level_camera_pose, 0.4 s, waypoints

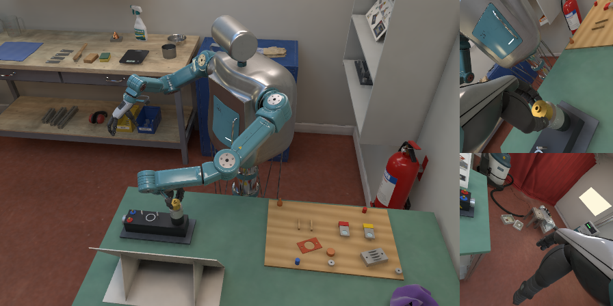R -503 1034 1438, 0 100 0, -83 0 -56, 96, tips 15 -12 123, 21 106 124, 4 106 125. L -232 1102 1033, 0 100 0, -48 0 -88, 32, tips 14 -23 124, 24 -71 125, 6 -70 125. Base. Camera 1283, -1 64 77, 100 1 0
R374758610500600500417500444096t500500500i500500500m500500500 L442776508500600500452500412032t500500500i500500500m500500500 B500500500

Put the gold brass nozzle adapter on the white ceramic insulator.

L442776508501600500461500408033t500501500i500499500m500499500
